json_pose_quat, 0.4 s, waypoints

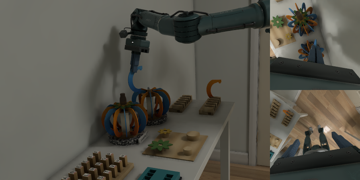R 345 -73 406, 0 0 -100, 0 -100 0, 110. L 478 566 237, -2 26 -97, 100 9 0, 2. Base. Camera -688 1134 518, 87 -42 -27, -46 -89 -8
{"right": {"position": [0.345, -0.073, 0.406], "rotation": [0.000, -1.000, 0.000, 0.000], "gripper": 0.110}, "left": {"position": [0.478, 0.566, 0.237], "rotation": [0.094, -0.667, -0.734, -0.088], "gripper": 0.002}, "base": [0.000, 0.000, 0.000]}

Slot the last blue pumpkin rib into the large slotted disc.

{"right": {"position": [0.345, -0.072, 0.406]}, "left": {"position": [0.478, 0.559, 0.163], "gripper": 0.000}}
